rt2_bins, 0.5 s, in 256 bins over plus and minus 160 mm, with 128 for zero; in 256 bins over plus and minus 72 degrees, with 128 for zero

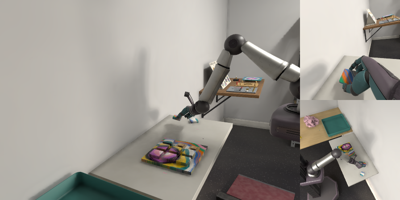R 687 65 65, 75 26 -61, 33 -94 1, 29, tips 15 16 124, 14 76 125, 6 44 64, -10 41 57, -22 41 52. Camera -71 1071 524, 68 -68 -26, -72 -69 -6

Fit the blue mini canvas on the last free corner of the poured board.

0 85 166 127 128 129 193 218 128 128 128 128 128 128 128 128 128 128 128 128 128 128 128
